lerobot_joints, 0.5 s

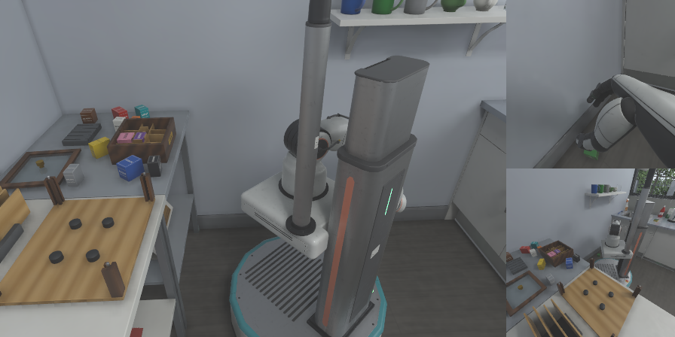R joints 107 92 73 113 53 -120, 71 -658 321, 69 -19 -70, -28 -96 -1, 85, tips 21 13 177, 34 119 178, 9 120 178, -14 57 94, -30 56 84. Torso joints 337. Base. Camera -509 753 1441, 61 -56 -55, -68 -73 -1
{"j1.pos": 106.6, "j2.pos": 91.6, "j3.pos": 73.4, "j4.pos": 112.6, "j5.pos": 53.2, "j6.pos": -119.5, "grip.pos": 62, "thumb_x.pos": 21.2, "thumb_y.pos": 13.4, "thumb_z.pos": 176.6, "index_x.pos": 33.6, "index_y.pos": 119.1, "index_z.pos": 178.1, "middle_x.pos": 9.0, "middle_y.pos": 119.6, "middle_z.pos": 177.8, "ring_x.pos": -14.0, "ring_y.pos": 57.3, "ring_z.pos": 93.7, "little_x.pos": -29.9, "little_y.pos": 55.6, "little_z.pos": 84.5, "t1.pos": 337.2, "forward.pos": 0.0, "left.pos": 0.0, "turn_left.pos": 0.0}

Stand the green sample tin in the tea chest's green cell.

{"j1.pos": 106.6, "j2.pos": 90.8, "j3.pos": 74.3, "j4.pos": 112.8, "j5.pos": 53.4, "j6.pos": -119.9, "grip.pos": 62, "thumb_x.pos": 21.2, "thumb_y.pos": 13.2, "thumb_z.pos": 176.6, "index_x.pos": 33.6, "index_y.pos": 119.3, "index_z.pos": 178.1, "middle_x.pos": 8.9, "middle_y.pos": 119.3, "middle_z.pos": 177.8, "ring_x.pos": -14.1, "ring_y.pos": 57.3, "ring_z.pos": 93.3, "little_x.pos": -29.5, "little_y.pos": 55.6, "little_z.pos": 84.5, "t1.pos": 280.5, "forward.pos": 0.1, "left.pos": 0.0, "turn_left.pos": 0.0}
